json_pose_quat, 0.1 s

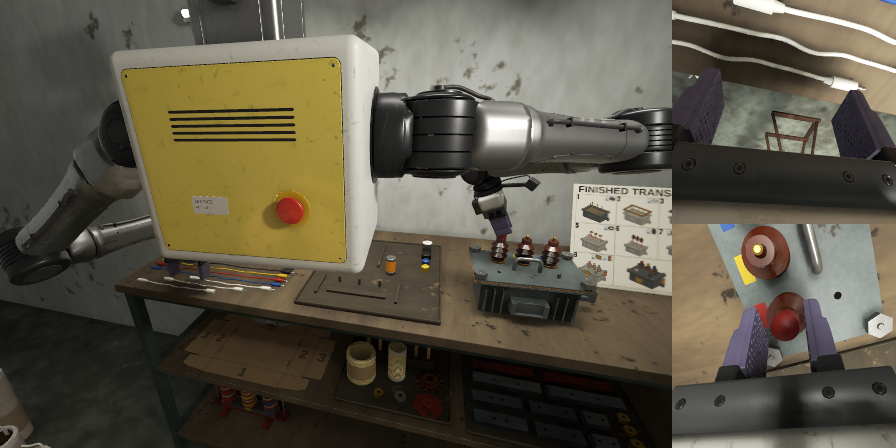R 438 -442 207, -10 -43 -90, -98 22 0, 33. L 311 441 61, 0 0 -100, 0 -100 0, 94. Base. Camera -451 -207 573, 90 22 -38, 22 -97 -4
{"right": {"position": [0.438, -0.442, 0.207], "rotation": [0.178, 0.609, -0.760, 0.140], "gripper": 0.033}, "left": {"position": [0.311, 0.441, 0.061], "rotation": [0.000, -1.000, 0.000, 0.000], "gripper": 0.094}, "base": [0.000, 0.000, 0.000]}

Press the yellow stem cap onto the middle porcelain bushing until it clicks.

{"right": {"position": [0.446, -0.427, 0.222], "rotation": [0.160, 0.582, -0.786, 0.136], "gripper": 0.036}, "left": {"position": [0.311, 0.440, 0.061]}}
